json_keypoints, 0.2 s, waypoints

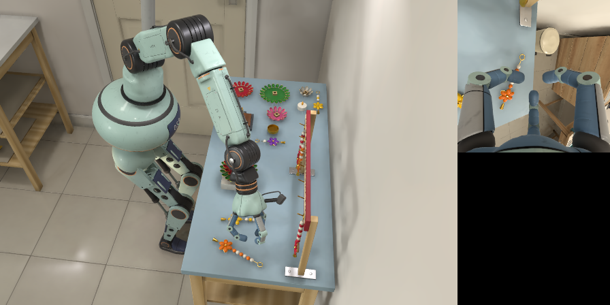R 449 -525 106, 23 -47 -85, -39 -84 37, 33, tips 0 -25 133, 21 12 133, -21 12 133. Base. Camera 507 -1154 1145, -14 67 -73, 98 19 -1
{"arm": {"points": [422.3, -468.1, 208.2, 459.9, -502.4, 96.3, 439.1, -547.3, 115.8], "thumb": [0.0, -24.9, 132.8], "index": [21.0, 11.9, 133.0], "middle": [-21.3, 12.4, 132.7]}, "base": [0.0, 0.0, 0.000]}

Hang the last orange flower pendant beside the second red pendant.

{"arm": {"points": [424.8, -485.4, 194.5, 443.4, -501.0, 74.0, 423.4, -548.3, 88.9], "thumb": [0.0, -25.1, 133.0], "index": [21.1, 12.0, 132.9], "middle": [-21.7, 12.2, 132.6]}}
